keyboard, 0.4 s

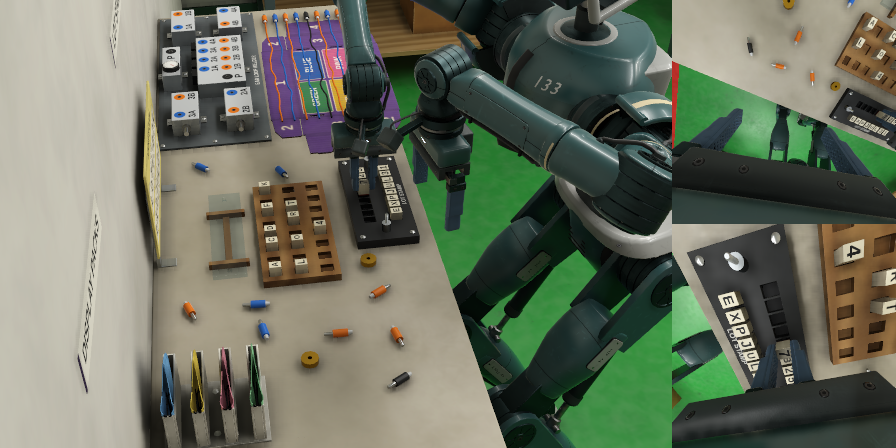R 32 1036 1422, 0 100 0, -99 0 -13, 19. L 131 844 1117, 0 100 0, -31 0 95, 110. Base. Camera 1083, -1 62 78, 100 2 0

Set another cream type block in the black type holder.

R> f7 x19
